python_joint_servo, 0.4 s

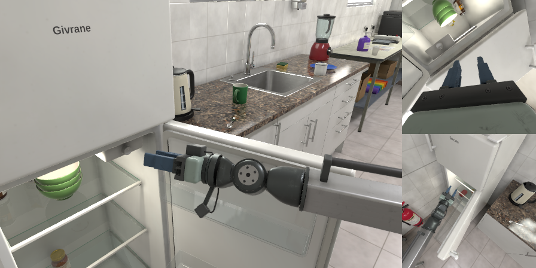R joints -22 89 116 165 40 -1 -19, 973 382 984, 92 39 -2, -35 86 37, 39. Camera 517 695 1316, 63 -64 -45, -71 -70 0
arm.servo_j([-0.391, 1.558, 0.116, 0.165, 0.707, -0.015, -0.324])
arm.gripper.move(0.039)

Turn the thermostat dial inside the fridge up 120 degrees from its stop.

arm.servo_j([-0.399, 1.542, 0.123, 0.172, 1.336, 0.064, -0.939])
